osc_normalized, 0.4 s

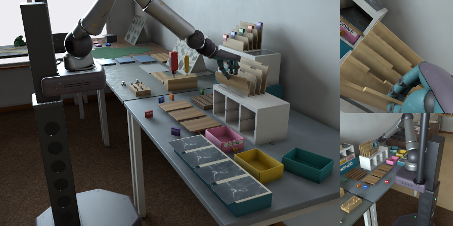R 657 -245 227, 27 -8 -96, 96 -4 27, 1, tips 14 36 125, 24 50 125, 6 54 125, -11 43 56, -22 42 51. Base. Camera -107 -1519 630, 33 87 -36, 93 -36 -3

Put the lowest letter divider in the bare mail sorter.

[-0.002, 0.003, -0.028, -0.019, 0.023, -0.041, 1.00, 0.000, 0.000, 0.000, 0.006, 0.008, 0.001, 0.000, 0.000, 0.000, 0.000, 0.000, 0.000, 0.000, 0.000, 0.000, 0.000, 0.000, 0.000]
